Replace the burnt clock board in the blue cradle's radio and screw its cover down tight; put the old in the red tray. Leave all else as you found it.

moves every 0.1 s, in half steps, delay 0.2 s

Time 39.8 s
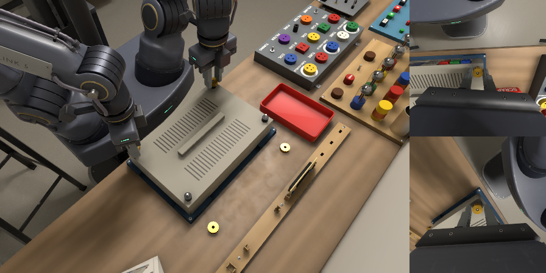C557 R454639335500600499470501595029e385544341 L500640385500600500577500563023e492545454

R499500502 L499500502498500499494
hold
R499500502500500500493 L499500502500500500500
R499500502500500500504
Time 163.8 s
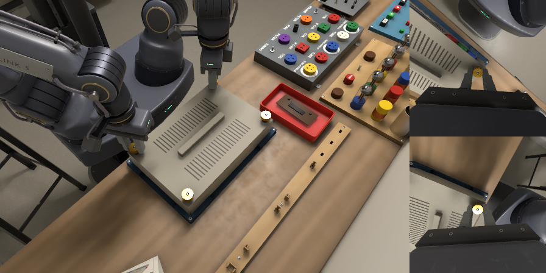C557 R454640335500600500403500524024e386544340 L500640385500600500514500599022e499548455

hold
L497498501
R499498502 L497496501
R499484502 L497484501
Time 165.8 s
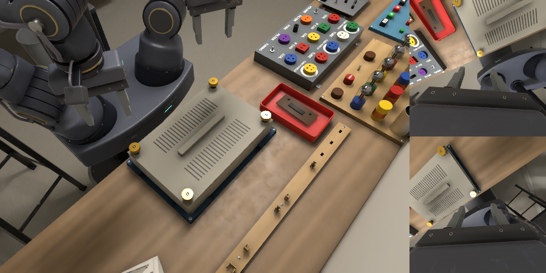C557 R450608334500600500405500470060e373546345 L501608389500600500405500470060e472543462

hold
hold
hold
hold
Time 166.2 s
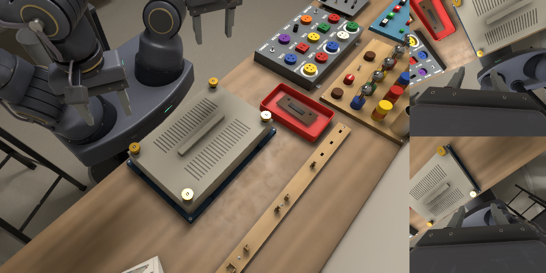C557 R450608334500600500405500470060e373546345 L501608389500600500405500470060e472543462

hold
hold
hold
hold
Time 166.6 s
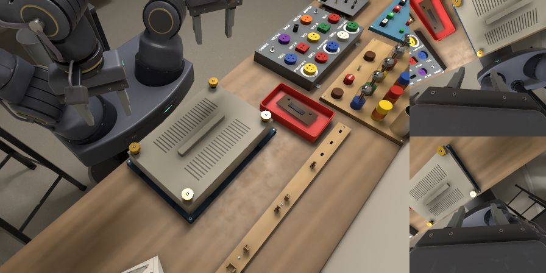C557 R450608334500600500405500470060e373546345 L501608389500600500405500470060e472543462

done
